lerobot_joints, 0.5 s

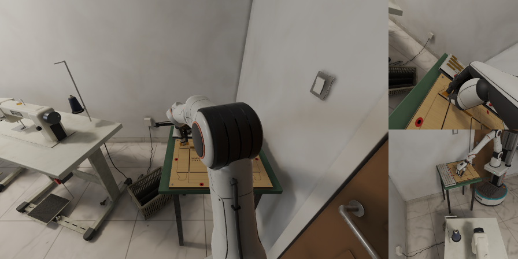R joints 5 18 102 -40 34 30, 701 -101 872, -4 -9 -100, 92 -39 0, 0, tips 21 57 176, 34 75 178, 9 76 177, -14 60 80, -31 60 72. Torso joints 390. Base. Head -23 36. Camera 22 122 1473, 74 -32 -59, -39 -92 0
{"j1.pos": 5.2, "j2.pos": 17.8, "j3.pos": 102.0, "j4.pos": -39.9, "j5.pos": 33.9, "j6.pos": 30.4, "grip.pos": 0, "thumb_x.pos": 21.1, "thumb_y.pos": 57.5, "thumb_z.pos": 175.9, "index_x.pos": 33.7, "index_y.pos": 74.7, "index_z.pos": 177.9, "middle_x.pos": 8.5, "middle_y.pos": 76.2, "middle_z.pos": 177.2, "ring_x.pos": -14.3, "ring_y.pos": 59.9, "ring_z.pos": 79.8, "little_x.pos": -31.2, "little_y.pos": 59.5, "little_z.pos": 72.1, "t1.pos": 390.1, "forward.pos": 0.0, "left.pos": 0.0, "turn_left.pos": 0.0, "pan.pos": -22.9, "tilt.pos": 35.9}

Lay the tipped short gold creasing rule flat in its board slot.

{"j1.pos": 5.3, "j2.pos": 18.5, "j3.pos": 102.8, "j4.pos": -40.4, "j5.pos": 32.1, "j6.pos": 32.2, "grip.pos": 0, "thumb_x.pos": 23.2, "thumb_y.pos": 74.8, "thumb_z.pos": 169.4, "index_x.pos": 31.4, "index_y.pos": 65.4, "index_z.pos": 174.3, "middle_x.pos": 8.0, "middle_y.pos": 68.3, "middle_z.pos": 173.5, "ring_x.pos": -14.7, "ring_y.pos": 60.3, "ring_z.pos": 79.6, "little_x.pos": -30.6, "little_y.pos": 59.5, "little_z.pos": 71.9, "t1.pos": 390.1, "forward.pos": 0.0, "left.pos": 0.0, "turn_left.pos": 0.0, "pan.pos": -22.9, "tilt.pos": 35.9}
